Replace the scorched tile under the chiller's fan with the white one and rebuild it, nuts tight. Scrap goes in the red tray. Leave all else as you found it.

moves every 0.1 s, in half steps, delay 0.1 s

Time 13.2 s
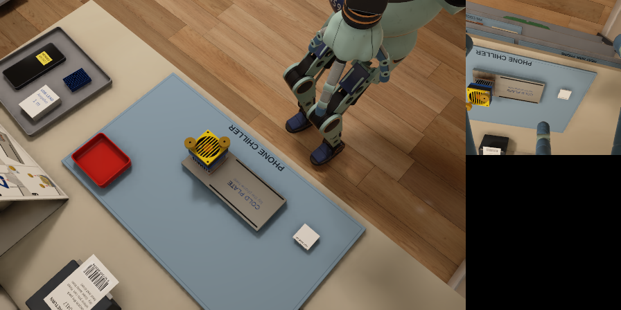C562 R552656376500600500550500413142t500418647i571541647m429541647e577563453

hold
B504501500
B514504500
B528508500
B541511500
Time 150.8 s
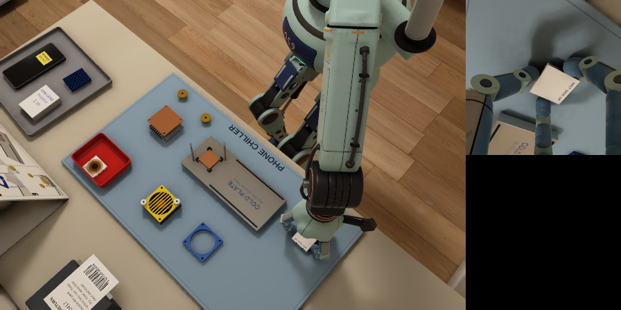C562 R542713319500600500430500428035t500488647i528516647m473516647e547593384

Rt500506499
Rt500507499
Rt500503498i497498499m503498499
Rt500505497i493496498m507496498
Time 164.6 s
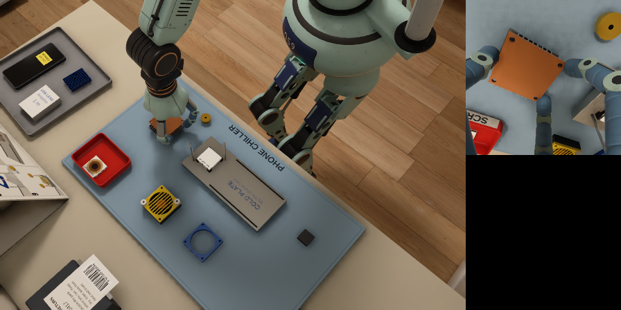C562 R469708382500600500571500429062t500444648i526517648m474516647e512579418

Rt500517499i493492498m508493498
Rt500519498i493490497m508490496
Rt500519498i494487496m507488496
Rt500519498m506487496
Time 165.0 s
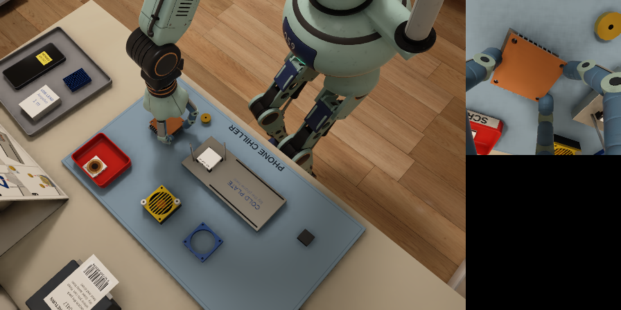C562 R469708382500600500571500429058t500447648i524517647m477517647e511579418

Rt500520498i494487496m506487496
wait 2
R500490500
R500480500
R502466498
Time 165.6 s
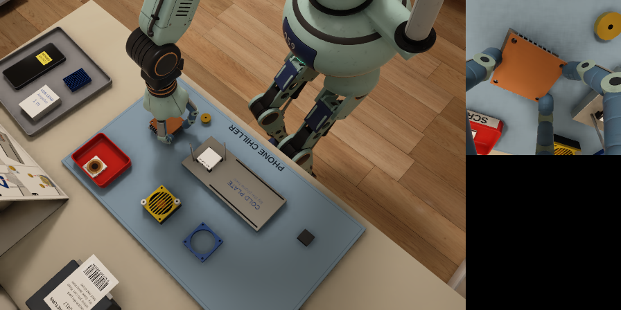C562 R469707382500600500571500429058t500446648i524517647m477517647e512578419

R503452497
R508436492
R514424485
R530426470
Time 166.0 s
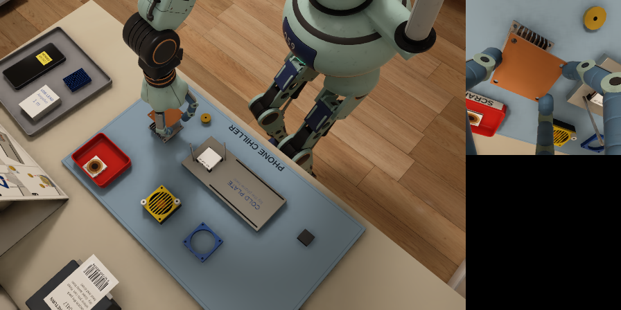C562 R470695381500600500571500429058t500446648i524517647m477517647e519572423

R545442455
R559468440500498500500
R565492433
R562500436
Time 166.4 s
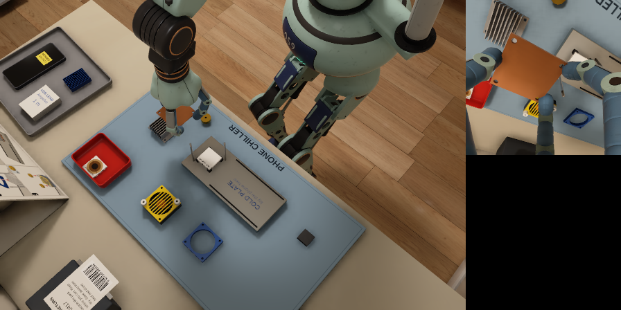C562 R481685370500600500571500430058t500446648i524517647m477517647e526568420

R556502443
R543502457
R531500470
R516500483
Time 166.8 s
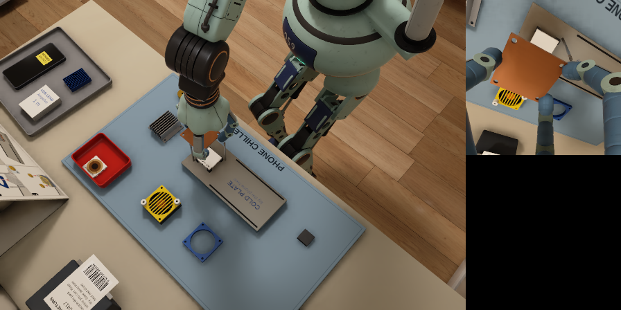C562 R492685359500600500571500430058t500446648i524517647m477517647e529569416

hold
hold
hold
R500506502
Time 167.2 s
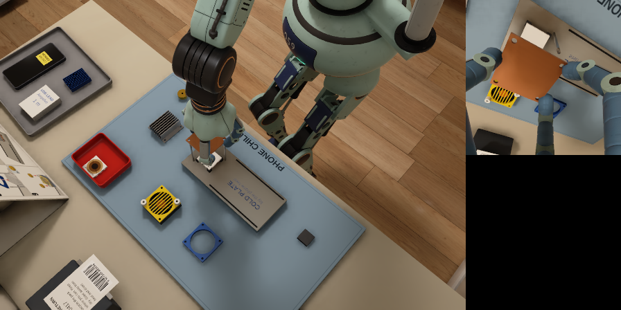C562 R493686357500600500571500430058t500446648i524517647m477517647e529570415

R501512504
R501514506500498500500
R501514506
R502512502
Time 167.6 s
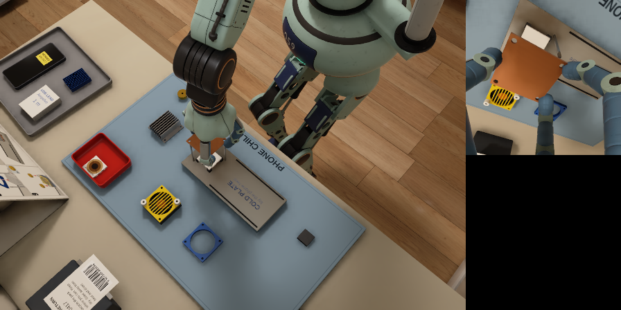C562 R494688358500600500572500430058t500446648i524517647m477517647e529570415

R500510500
R500508500
R500506500
R500506500
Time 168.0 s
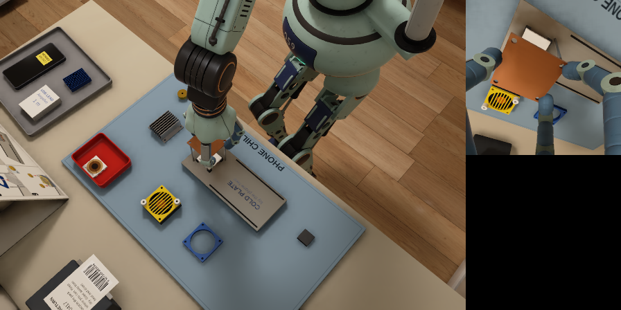C562 R494690358500600500572500430058t500446648i524517647m477517647e528571414

R500506500
R500506500
R500504500
hold
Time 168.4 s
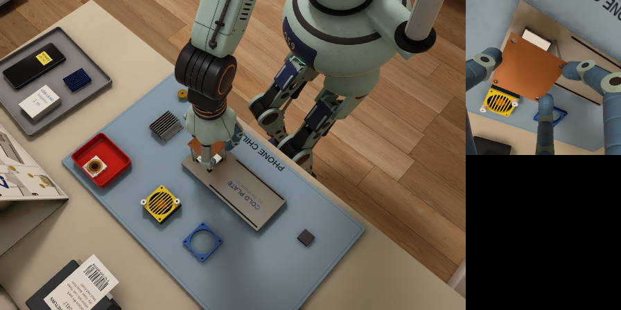C562 R494692358500600500572500430058t500446648i524517647m477517647e528572413

hold
R500502498508500500500
R498504498515500499500
R499508496518500500500
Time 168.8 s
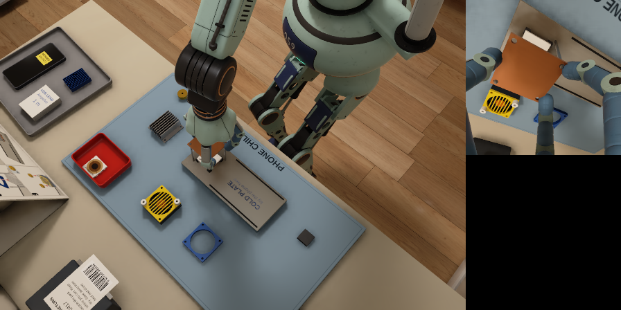C562 R494692358500600504572502430058t500446648i524517647m477517647e527573411

R501506496516500502500
R500506498
R500506500502500500500
R500508500
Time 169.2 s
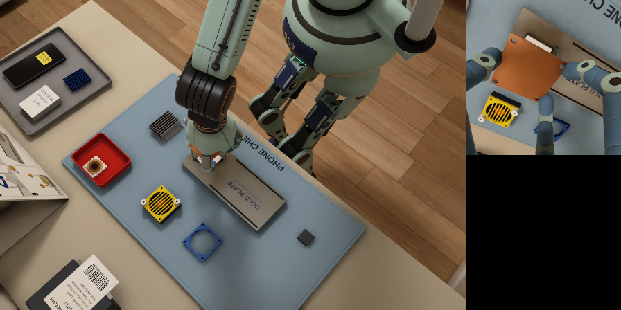C562 R494694358500599512572509431058t500446648i524517647m477517647e527576408

R500508500
R500508502492500500500
R499512504484500500500
R499520504484500500500
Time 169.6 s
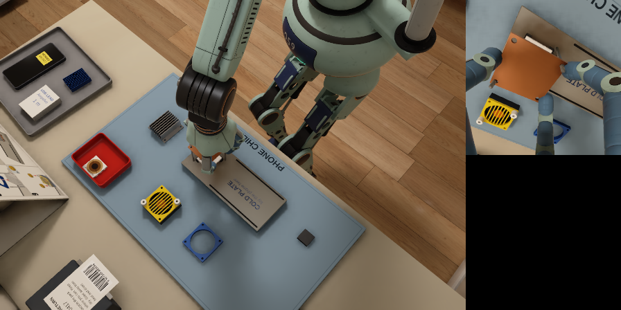C562 R493696358500600509572506431058t500446648i524517647m477517647e526575409

R500526502486500499500
R502530502
R500532502
R500532500
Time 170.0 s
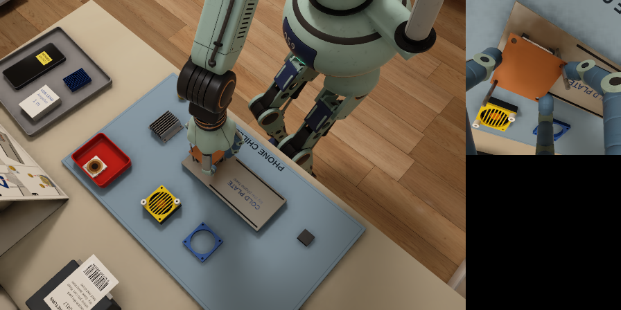C562 R494702358500600501572500430058t500446648i523517647m477517647e525577409

R500532500
R500522500
R500512500
hold
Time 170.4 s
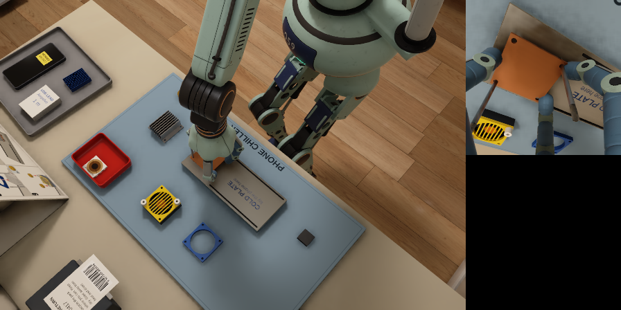C562 R494708358500600501572500430058t500446648i523517647m477517647e523580406

hold
Rt500515499i496491498m504491498
Rt500505500i499497499m501497499
R500500498t500499500i501500500m499500500
Rt500497500i503501500m497501500
Rt500496500i505502500m495502500
Rt500483499i527513499m473513499
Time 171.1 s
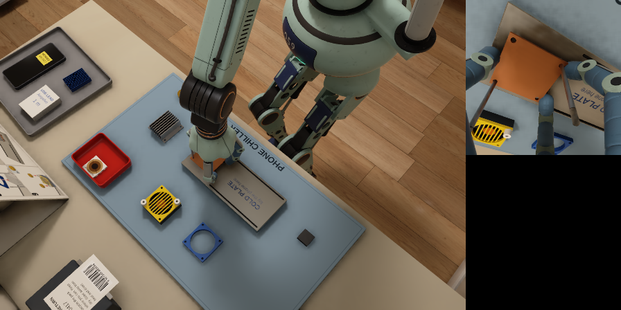C562 R494708358500600501572500430063t500443648i525518647m476518647e523580406

Rt500479499i530515499m468515499
Rt500487499i524512499m475512499
Rt500500499i512505499m483508499
R500502500t500508500i503501500m496502500
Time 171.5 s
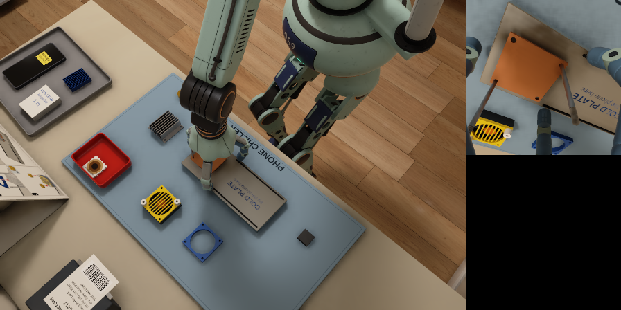C562 R494708358500600501572500430116t500425647i553532647m447531647e523580406

Rt500509500m499500500
R502500500t500508500m501499500
hold
hold
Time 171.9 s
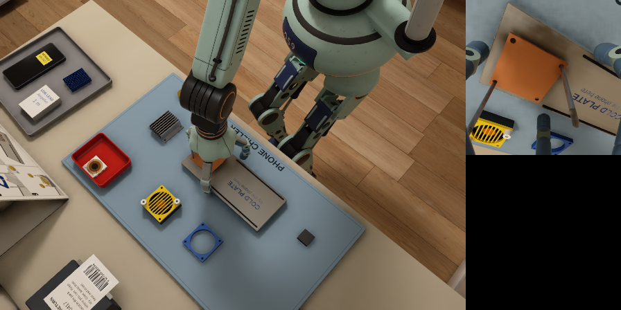C562 R494708358500600501572500430111t500435647i555532647m445532647e523580406

R500500498
hold
R502498498
R500488498
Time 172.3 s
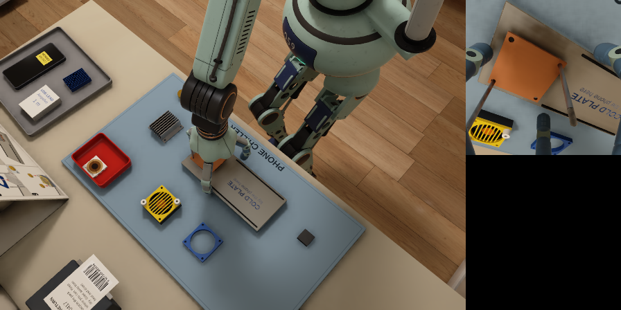C562 R494708358500600501572500430110t500437647i555532647m446532646e523580406

R500474500
R500458502
R500444500
R500426500
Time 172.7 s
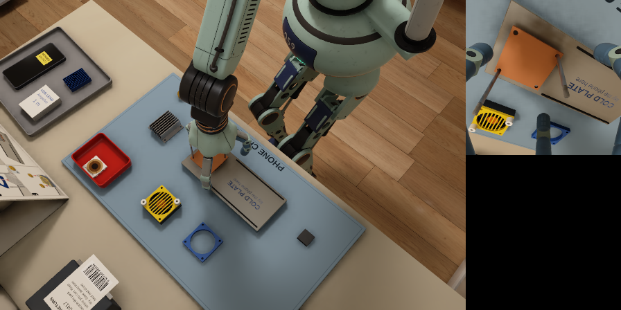C562 R494699358500600500572500430110t500437647i555532647m446532646e526575410

R495416505500506500500
R470438530500540500500
R442470556500578500500
R427490567500596500500
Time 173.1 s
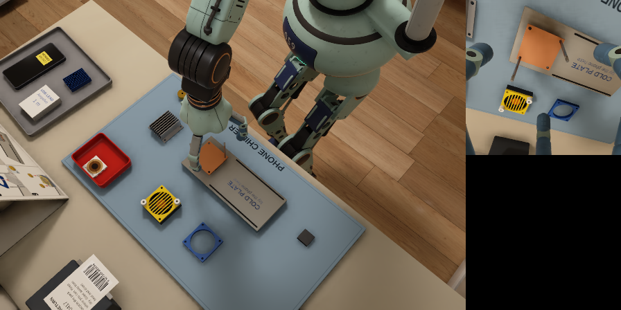C562 R488686364500600500548500412110t500437647i555532647m446532646e527569419

R426500571500598500500
R429516570500600500500
R437532561502596500500
R448550549502590500500
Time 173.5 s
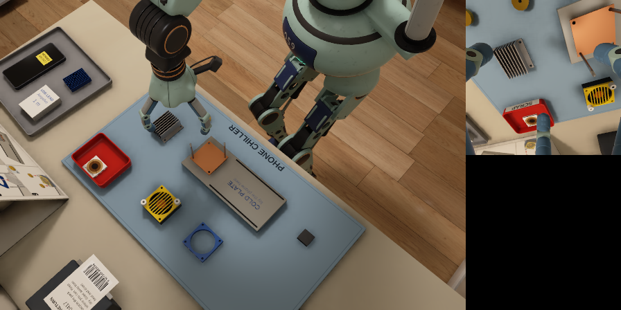C562 R472689379500600500474500403110t500437647i554532647m446532646e520570424

R463558537500578500500
R473552527500562502500
R481538518502544502500
R491520510500524500500
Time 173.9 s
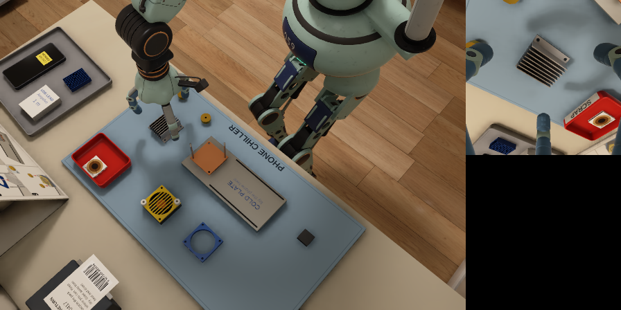C562 R466700385500600500432500427110t500437647i554532647m446532646e513575422

hold
R500500500
hold
R500502500t500504500i496497500m505497500
R500516500t500510500i491494500m511494500
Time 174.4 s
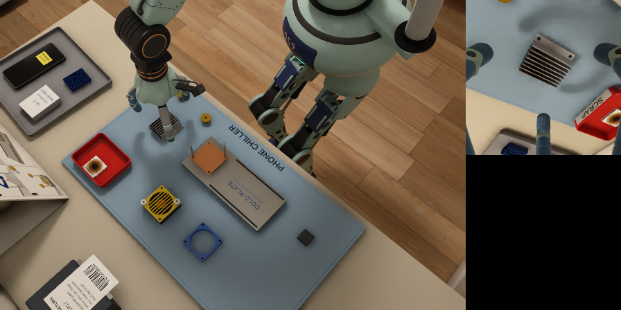C562 R465701386500600500430500429110t500437647i554532647m446532646e513576423

R498530502i491494500m511494500
R498534502t500508500i490494500m511494500
R498532502t500505500i490494500m510494500
R500526502t500505500i490494500m509494500
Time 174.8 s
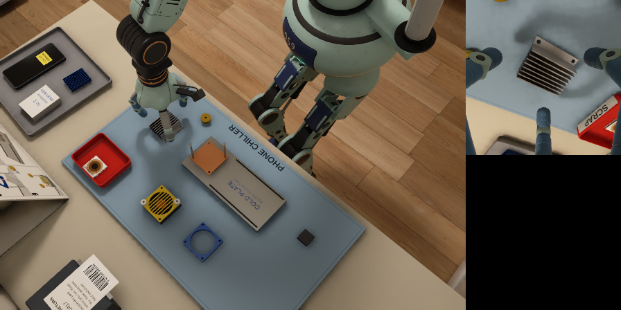C562 R465707386500600500430500429085t500448647i544525647m458525646e510579421

R500520500t500506500i496498500m504497500
Rt500511500i495498500m504498500
Rt500502499i496498499m504498499
R500500500t500507498i487493497m512493497
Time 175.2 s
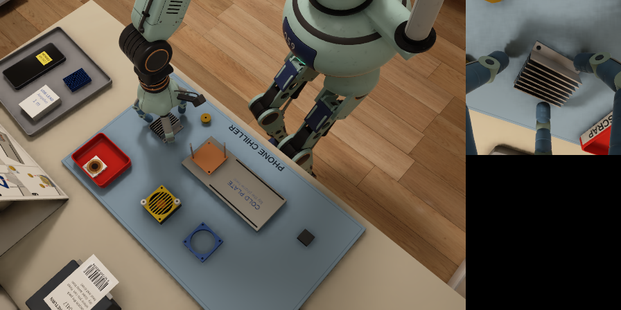C562 R465710386500600500430500429068t500457647i536521647m465520647e509581420

Rt500502500i497498500m502499500
Rt500509499i493496498m506496499
Rt500504501i498499501m502499502
Rt500504501
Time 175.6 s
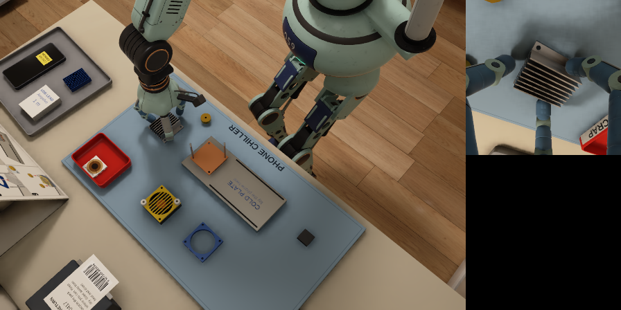C562 R465710386500600500430500429053t500462646i528517645m472516645e509581420

Rt500503501i498499501m499501501
Rt500504500i497498500m498501500
Rt500505500i501500500
Rt500505500
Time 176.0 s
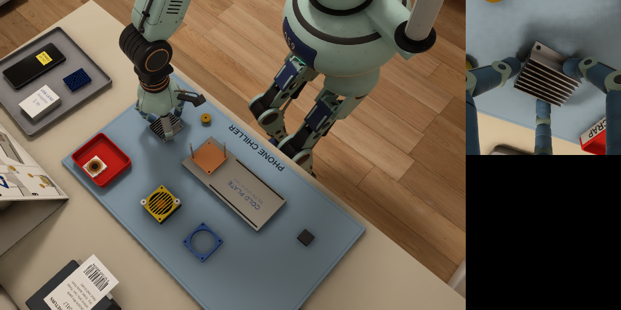C562 R465710386500600500430500429049t500467647i527515646m471517647e509581420

Rt500502500i501501500
Rt500503499i494497499m506497499
Rt500507497i489494496m511494496
Rt500510496i485492495m515492495
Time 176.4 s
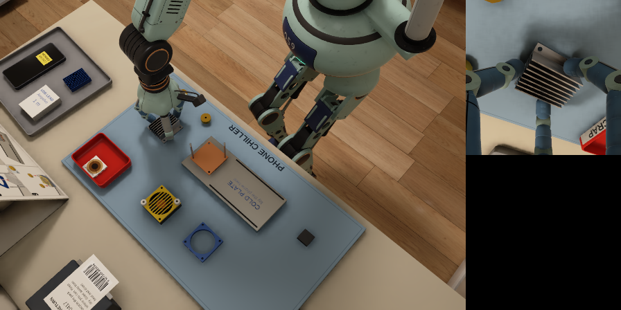C562 R465710386500600500430500429045t500470646i526515646m472516646e509581420

Ri487493495m513493495
R500498500
R500490500
R500480500t500507498
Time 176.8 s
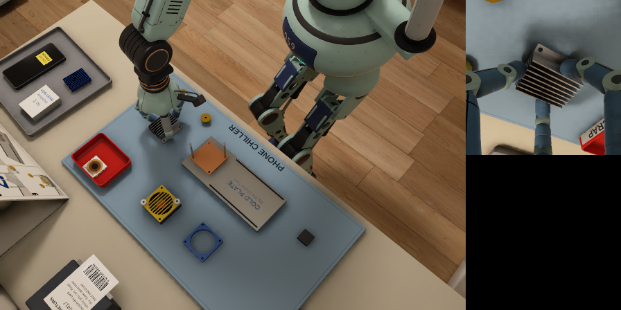C562 R465710386500600500430500429042t500472645i525514646m473514646e509580420

R502464500
R505448497
R513432489
R523422481
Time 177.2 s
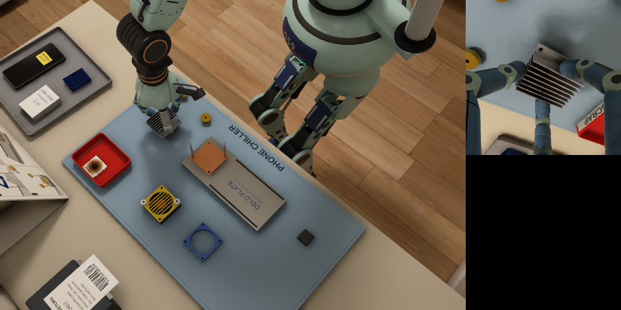C562 R466701386500600500430500429041t500472645i525513646m473514646e514574423

R531418472
R541420464
R554444451
R567470440
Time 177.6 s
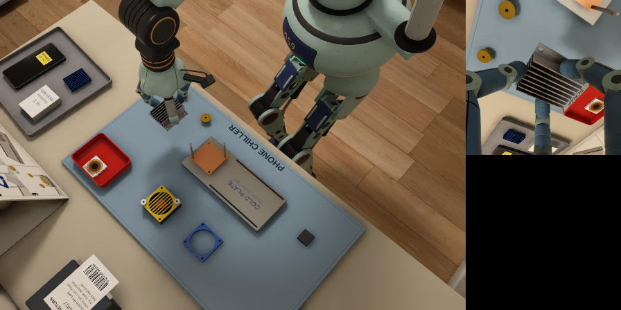C562 R473684379500600500430499429041t500473645i525513646m473514646e524567425

R569488440
R562496446500498500500
R549500458i487495495m513495496
R533500471
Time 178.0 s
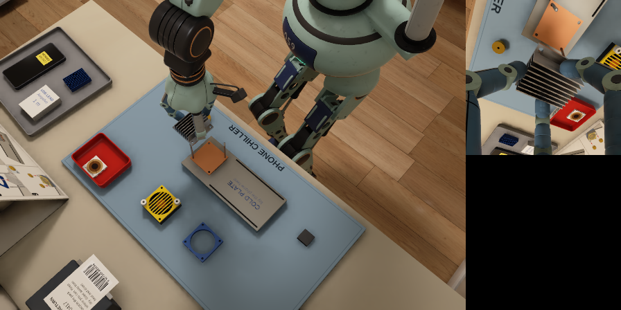C562 R488681366499600500430500428041t500473645i525513646m473514646e530566421

R518500484
hold
hold
hold
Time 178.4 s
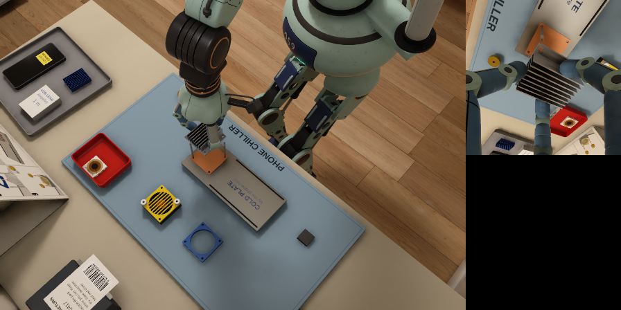C562 R491681363500600500430500428041t500473645i525513646m473514646e530566420

hold
R500506500
R502514498t500506498i486495495m514496495
R505516497500498502500
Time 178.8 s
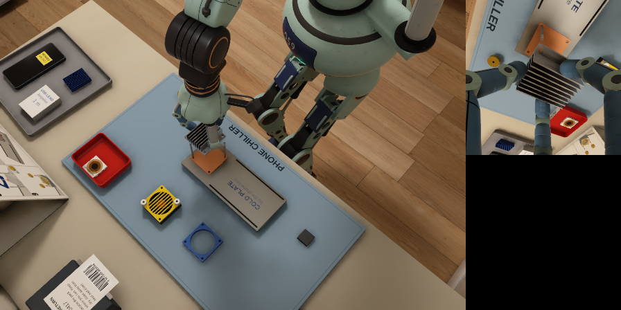C562 R491682363500600500430500428041t500473645i525514646m473514646e530567420

R505514497
R502512498
R500510500
R500508500
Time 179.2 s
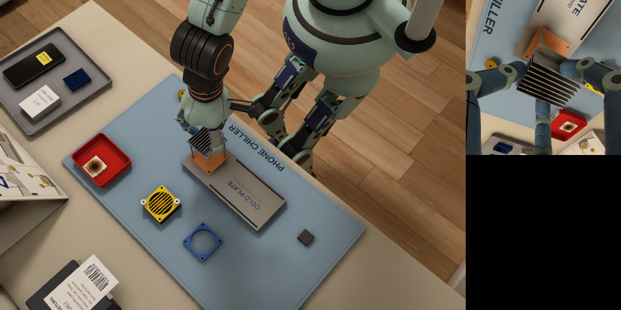C562 R492685363499600500431499428041t500473645i525514646m474515646e530568418

R500506500
R500506500
R500506500
R500506498504500501500
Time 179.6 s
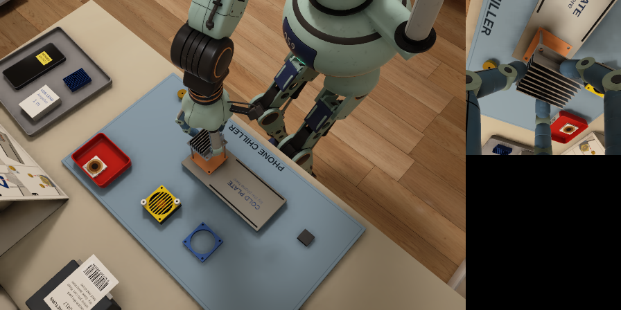C562 R492687363499600500431499428041t500473645i525514646m474515646e529568418

R501506496510500500500
R499506494514500501500
R499506496514500501500
R500506498
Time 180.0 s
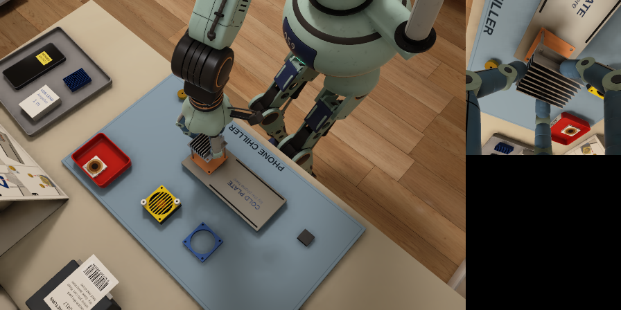C562 R492688362498600507431504428041t500473645i525513646m474514646e528571414

R500508498
R500506500
R500504500
R500504500
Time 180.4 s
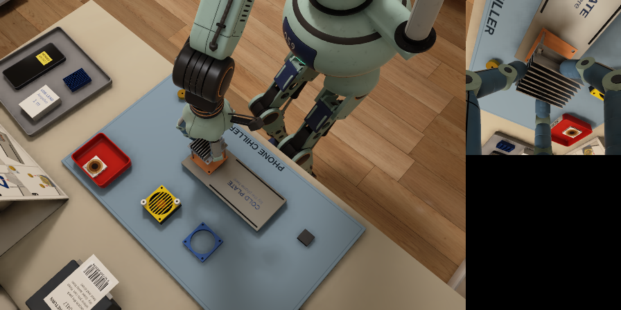C562 R492690362498600509431506428041t500473645i525514646m474514646e528572413

hold
hold
Rt500505499i485496495
hold
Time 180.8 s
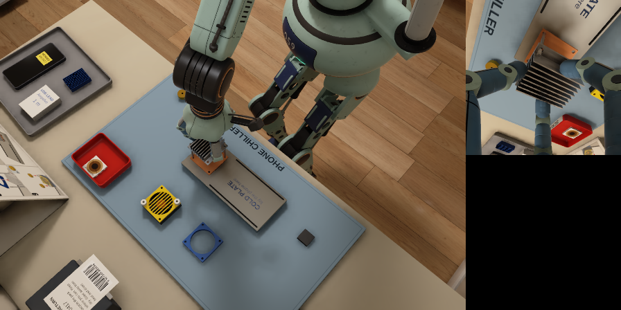C562 R492690362498600509431506428041t500473645i525514646m474514646e528572413

R500506502494500499500
R499514504488500499500
R499522506485500501500t500505498
R499528504488500499500
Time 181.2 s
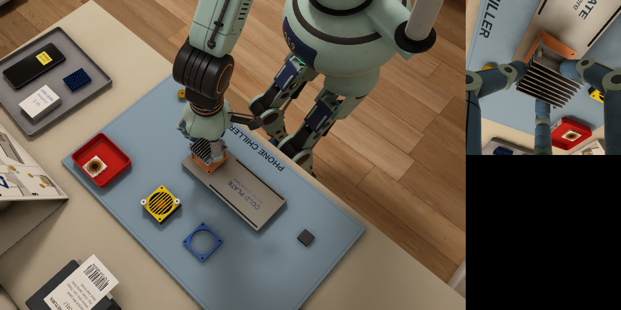C562 R492693363498600502431501428041t500472646i525514646m474514646e527571414

R500530502
R500530502498500500500m515496495
R502530500
R502530500
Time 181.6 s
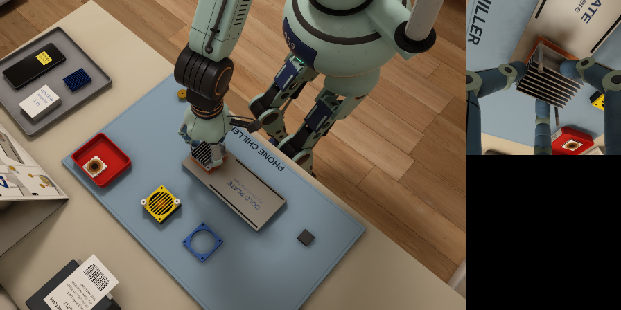C562 R492700363499600499431499428041t500473645i525514646m474515646e525574412

R500522500
R500512500
hold
R500500500
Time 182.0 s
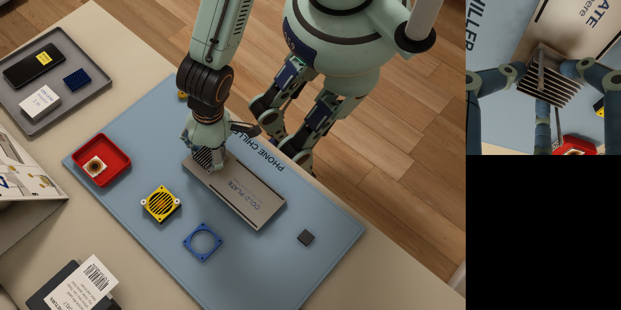C562 R492703363499600499431499428041t500473645i525514646m474515646e524575411

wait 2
Rt500502500i488497496m512497497
Rt500489504i501504503m499505503
Rt500468506i524516506m477516506
R500502500t500454502i534521504m466520503
Rt500461498i538521498m462520498
Rt500477496i526513495
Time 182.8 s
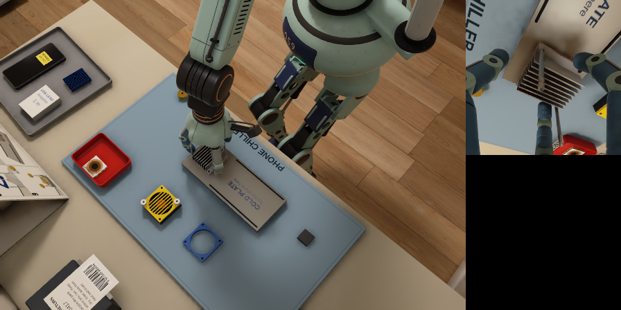C562 R492703363499600499431499428106t500435651i550530652m449530651e524576411

Rt500489497i516508496m486508496
Rt500494498
Rt500496499i503502499
hold
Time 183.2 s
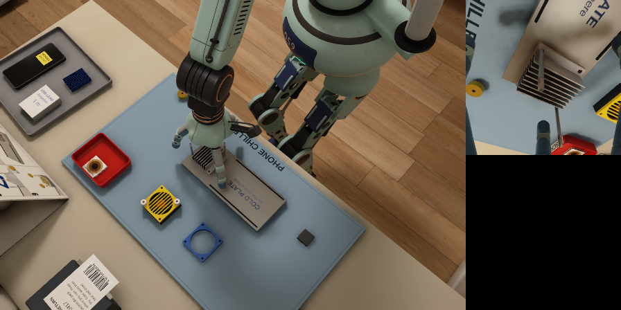C562 R492703363499600499431499428142t500418647i571541647m430541647e524576411

R500488500t500513500i490494500m510494500
R500468500i490494500
R500444500i491495499m509495499
R500424500t500507499i492495499m508495499
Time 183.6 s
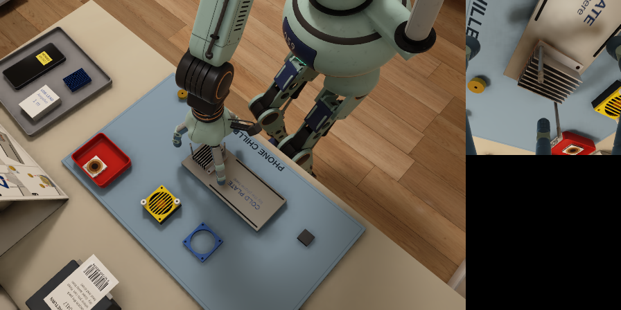C562 R492699363499600499431499428126t500429647i562535647m439535647e526572414

R499428477500492500500t500506499i491495499m509495499
R496456437500476500500t500505500i490494500m510494500
R493484406502466500500t500506500i489494500m511494500
R491498395502464498500t500507500i489494500m511494500
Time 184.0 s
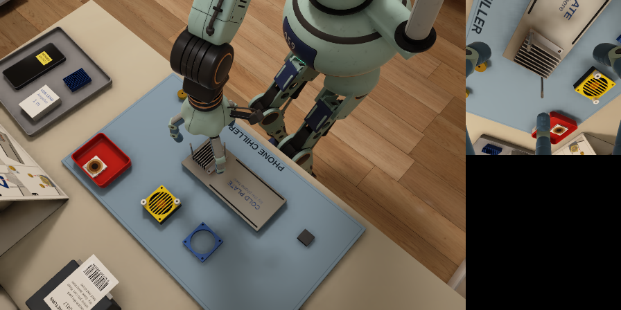C562 R491686354499600499440498420105t500436647i551529646m449529646e528573412

R493508398500462498500t500508500i489494500m510494500
R493522404500462500500t500508500i489494497m510494496
R492536408500462502500t500509500i490494493m510494492
R492548408498462500500t500509500i489494488m512493487
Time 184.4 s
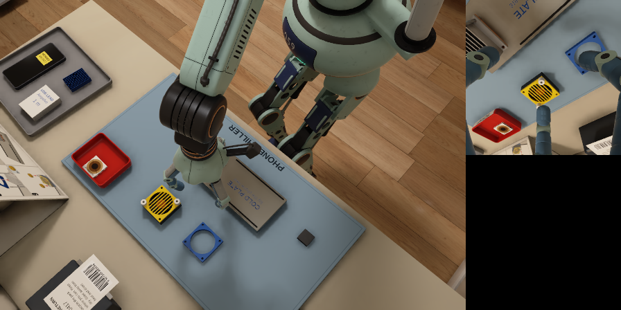C562 R489689332500600501465500406078t500446647i538522645m462522644e525588397

R494550410498464500500t500509499i490494489m511494490
R495550417498466502500t500512493i490494493m510494494
R495544433498470502500t500512490i491495497m509495498
R497538452498476500500t500513488i495497499m505497499
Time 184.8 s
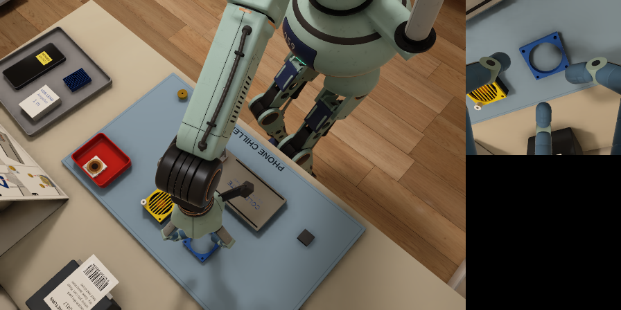C562 R488699313500600501492501400049t500460643i525514633m476514633e524608385

R496524472498486500500t500511492i496497500m504498500
R499512487t500508496
Rt500506499i498499500
Rt500505500m501499500
